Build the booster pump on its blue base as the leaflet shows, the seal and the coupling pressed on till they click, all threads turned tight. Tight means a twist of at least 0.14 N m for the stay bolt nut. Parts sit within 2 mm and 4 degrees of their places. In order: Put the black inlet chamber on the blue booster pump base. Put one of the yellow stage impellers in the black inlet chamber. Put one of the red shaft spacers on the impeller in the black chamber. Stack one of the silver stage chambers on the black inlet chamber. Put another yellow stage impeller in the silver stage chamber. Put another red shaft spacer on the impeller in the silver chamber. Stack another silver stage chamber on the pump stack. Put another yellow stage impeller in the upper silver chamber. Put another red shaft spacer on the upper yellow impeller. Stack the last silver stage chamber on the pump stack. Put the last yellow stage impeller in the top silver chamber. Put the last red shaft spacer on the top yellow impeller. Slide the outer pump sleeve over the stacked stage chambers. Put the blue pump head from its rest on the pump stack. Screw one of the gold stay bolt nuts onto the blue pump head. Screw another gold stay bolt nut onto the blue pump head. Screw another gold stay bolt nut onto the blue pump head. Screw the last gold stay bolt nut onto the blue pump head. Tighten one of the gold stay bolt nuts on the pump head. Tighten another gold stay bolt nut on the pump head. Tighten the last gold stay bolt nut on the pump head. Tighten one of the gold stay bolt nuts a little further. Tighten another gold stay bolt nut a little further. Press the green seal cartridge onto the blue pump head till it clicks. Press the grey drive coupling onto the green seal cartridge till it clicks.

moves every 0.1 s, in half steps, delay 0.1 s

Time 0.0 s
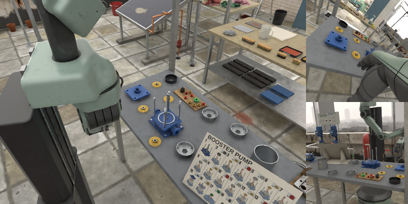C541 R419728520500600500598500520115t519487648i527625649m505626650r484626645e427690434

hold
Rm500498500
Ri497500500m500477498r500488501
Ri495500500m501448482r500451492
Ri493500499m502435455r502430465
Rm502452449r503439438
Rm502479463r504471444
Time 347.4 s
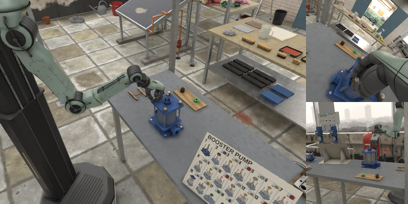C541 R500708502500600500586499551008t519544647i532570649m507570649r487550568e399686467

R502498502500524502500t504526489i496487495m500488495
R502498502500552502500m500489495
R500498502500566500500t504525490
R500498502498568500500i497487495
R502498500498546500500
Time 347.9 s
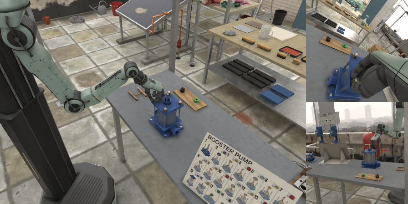C541 R500708503500600500600500508009t517543647i532570649m508571649r487552568e396687470

R502498498500518500500t507520493i497490496m500490496
Rt508519493i497492497m500491496
Rt509522492i497490497m500490496
R502498498500502500500t510526489i497488495m499488494
R502498498500516500500t510528488i496486494m499487494
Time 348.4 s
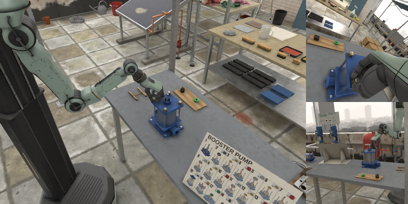C541 R500708503500600501600500499009t516543647i532570649m508571649r487552568e396687471

R502498498500534502500
R502498498498528502500t511529487m500487494
R502498498498512500500t512531487i497485494m500486494
Rt513532486i497484494
hold
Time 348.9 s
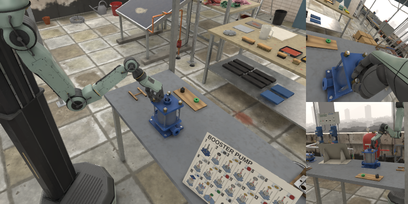C541 R500708502500600500598500482009t516542648i531570649m508570649r487552568e397686473

R500498498t512531487i497485494m499487494
R500498500500516500500t511529488m499489495
R500498500500534500500t511528488i497486494
R500498500500528502500t512527489m499490495
Ri497487495
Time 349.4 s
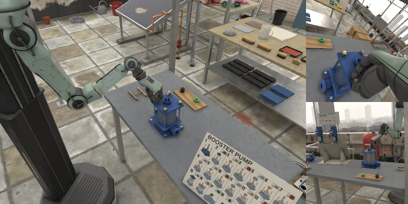C541 R500708502500600501594500466009t516542647i531570649m508570649r487552568e398685475

Rt514527489
R500498500500502500500
hold
Rt514528488i497486494
R500498502500514500500
R500498502500528500500
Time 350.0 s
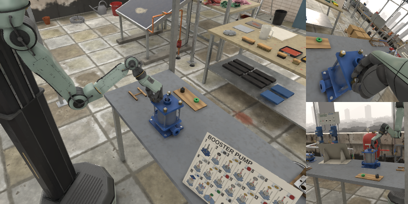C541 R500708502500600501593500464009t516543647i531570649m508570649r487552568e399685476

R500498502500524500500t515529488i496485494m499489495
hold
Rt517530487i496484494
hold
Rt515525490i497486495m500493497
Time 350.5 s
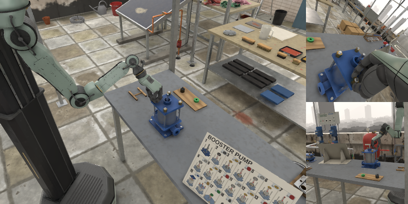C541 R500708502500600501588500453007t515543647i531571649m507567648r487552568e400685477

Rt506511497i499494498m500498499
Rt500499500i500499500m500502501
Ri499500500
Rt500499500i499501500m500503501
Rt501500500m500503500
Rt501498500i500502499m500505500
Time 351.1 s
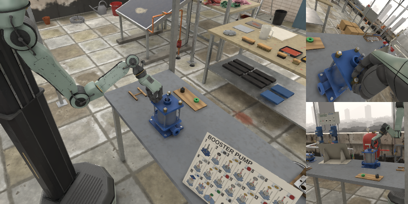C541 R500708502500600501588500452012t514541648i531573650m506569648r487552568e400684477

Rt502493500i500506499m500509500r500499502
Rt504490500i500510500m501512501r500497507
Rt505491501i500507501r500497508
Rt503496501i500502501m501504501r500498508
Rt501500501m501500501r500499505
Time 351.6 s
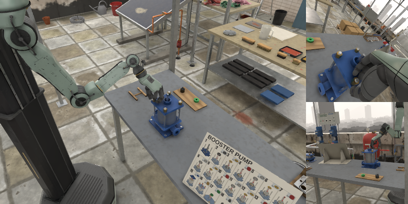C541 R500708503500600501588500453033t519530648i531582650m507582649r487549576e400684477

Rr500500504
Rt500501500r500500502
hold
R500500500500498500500
R500500500500474500500
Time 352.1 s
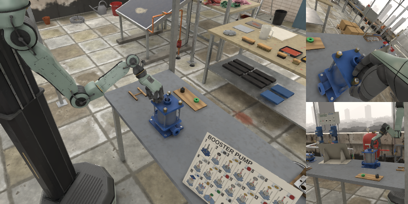C541 R500708503500600501590500456030t519532649i531581650m508581650r487549579e400684477

R500500498498446500500
R499498496500432500500
R499498496500428500500
R502498498502430500500i500499500m500499500
R502500500502452500500t500504500i500496500m500496500
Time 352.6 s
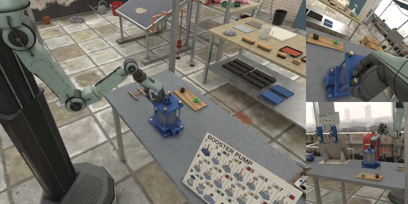C541 R500708502500600500599501516030t519532649i531580650m508580650r487549579e397686470

R500500500502480500500t500507500i500492500m500492500
Rt500510500i500490500m500490500
Rt500504500i500495500m500495500
Rt500504500i500499500m500496500
Rt501502499i499497499m500497499
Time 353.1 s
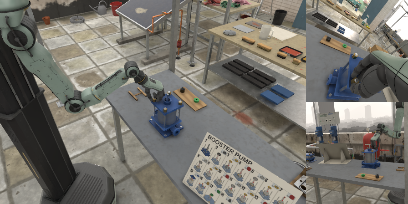C541 R500708502500600500598500521014t519540649i531573650m508572651r487549579e397687469

Rt502520493i498488496m499489495r500500498
Rt504534485i496480493m499483491r500500496
Rt505538482i496478491m499482490
Rt505536483m499483491r500500496
R500498500500522500500t505534485i496480492m499484492r500500497
R500498500498552500500t504532486i496481493m499485493r500500497
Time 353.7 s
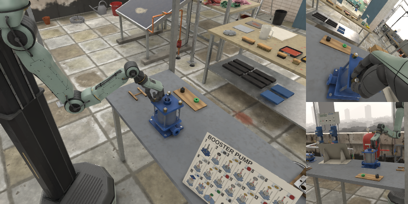C541 R500708502500600500598500519008t519543647i531571650m507568649r487549574e396687470

R500500502498566500500t505529488i496483494m500487494r500501497
R500500500500568500500t506525490i497485494m501488494r500501497
R500498498500548500500t509521492i497488495m501490495r500501497
R500498498500520502500t510517494i498490496m500491496r500501497
Rt511515495i498492497
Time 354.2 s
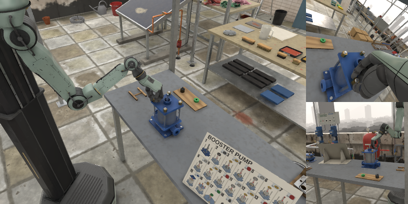C541 R500708503500600500595500468008t513543647i531569650m509570650r487550570e398685475

R500498498498502500500r500501498
Rt511518495i498491497r500501499
R500498502500500500500t510522493i497488496m500490496
Rt511523492i497487495m500490495
Rt510521493i497488496m500491496
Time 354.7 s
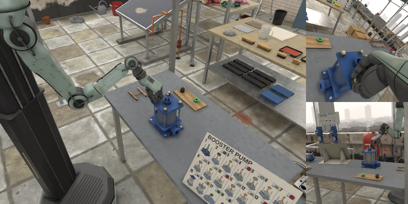C541 R500708502500600500595500468008t515542648i531570650m508569649r487551567e399685475

Rt505510497i499494498m499496498
Rt499500500i500501500m499500500
Rt500499500m500501500
Ri500501500m500501500
Rt501499500i500501500
R498500500t501499500i500502500m500501500
Rt502495500i500505500m500506500r500499501
Rt504491500i499508500m500511499r500498506
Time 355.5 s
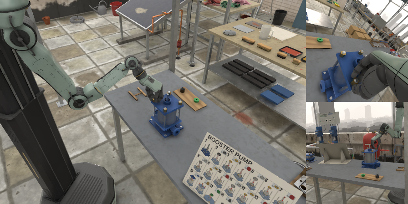C541 R500708502500600500595500468014t514539648i532573650m508572650r487551567e399685475

Rt504493501m500510500r500497508
Rm500505500r500498509
Rm500500501
Rt501500500r500500504
hold
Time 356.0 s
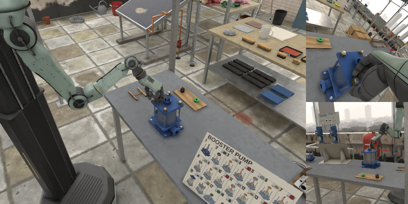C541 R500708502500600500595500468030t519532649i531580650m508581650r487548579e399685475

hold
R500494500
R500468500500504500500
R505444493500508500500
R525452464500510500500
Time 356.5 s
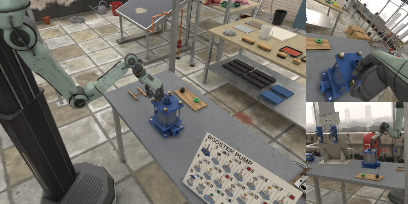C541 R501701502500600500594500465030t519532649i531580650m508581650r487548579e401684477

R547472433500512500500
R558492416500512502500
R556506417500510500500
R542522436500508498500
R525534462500508498500
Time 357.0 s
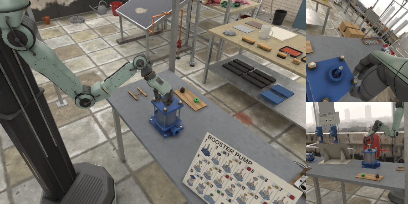C541 R514700482499600500590501456030t519532649i531580650m508581650r487548579e410681472

R511540485
R502540498
R498526500
hold
R500500500500500500500
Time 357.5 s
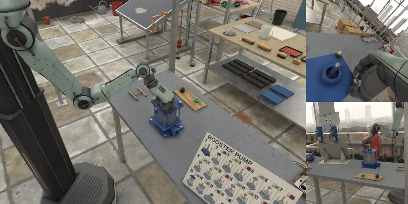C541 R515708480500600500589500454030t519532649i531580650m508581650r487548579e409682471

hold
R500498502500502500500
R500500502500504500500
R498500502500506500500t500502500i500498500m500498500
R498500500t500505500i500494500m500494500
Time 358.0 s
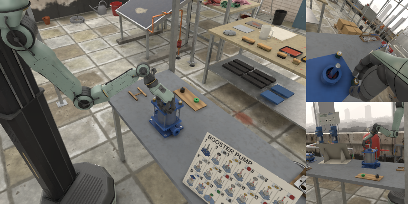C541 R515708480500600500587500451029t519532649i531580650m508580650r487548579e409682471

Rt500508500i500491500m500491500
Rt500510500i500494500m500494500
Rt500504500i500494500m500494500
Rt500504500i500499499m500499499
Rt501507498i499494498m500495498
Rt503524491i497487495m500488494r500501497
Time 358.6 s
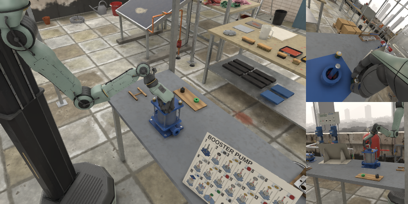C541 R515708480500600500587500451013t519541649i531573650m508572650r487548579e409682472

Rt505536483i496480492m499482491r500500496
Rt504534484i497481493m499484492
R500498500500506500500t504532485m499484492r500500497
R502498500500530500500t504531486r500500497
R502498500500556500500t503528488i496484494m500486493r500500497
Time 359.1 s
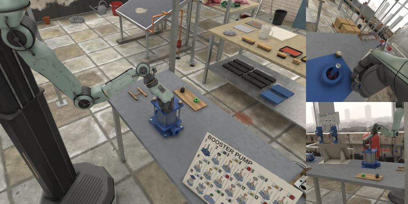C541 R515708480500600500582500442007t519544648i532570650m507569649r487549574e410681473

R502498500500568500500t503525490i496486495m500488495r500501497
R502498500500566500500t503522491i496487495m500489495r500501497
R502498500500540500500t503520493i496489496m500491496r500501497
R502498498500514502500t503517494i497490497m500492497r500501497
Rt503516495
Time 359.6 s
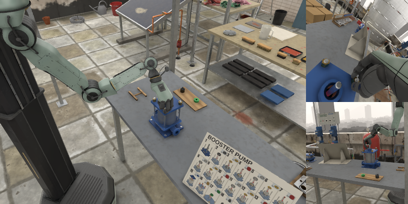C541 R515708481500600500549500413008t518543648i532570650m507570649r487550569e419676478

R500498498500500500500i497491497m501493497r500501498
Rt502512496i498493498m501495498
Rt501504499i499498499m500498499r500500501
Rt500500499i500501500m499500500
Rt500499500m499501500
Ri500501500
Ri500501500m500502500
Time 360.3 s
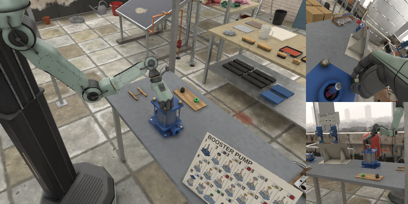C541 R515708480500600500549500413013t518540648i532572650m507571650r487550569e419676478

Rt500498500i500503500m500504500
Rt500494500i499507500m501508500r500499503
Rt501490500i499510499m501509500r500499506
Rt501493500i499506499m501506500r500498507
Ri499502500r500499506
Rr500499505
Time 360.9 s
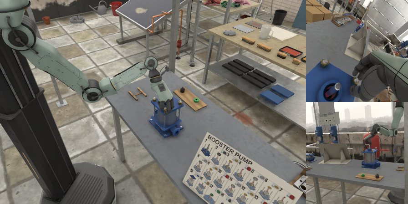C541 R515708480500600500549500413031t519531648i531581649m508580650r487549575e419676478

Rr500500503
hold
Rr500500501
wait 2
R500500500500470500500
R500502498500438500500
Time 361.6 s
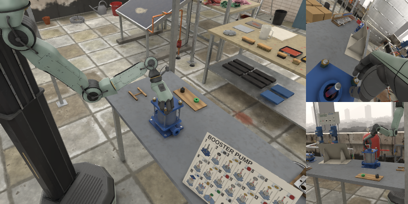C541 R516708481500600500552500415031t519531648i530581650m508581650r487548580e417677477

R497500497502428500500
R497498497502426500500
R500500498500426498500
R500502500502426498500
R500500500502428500500
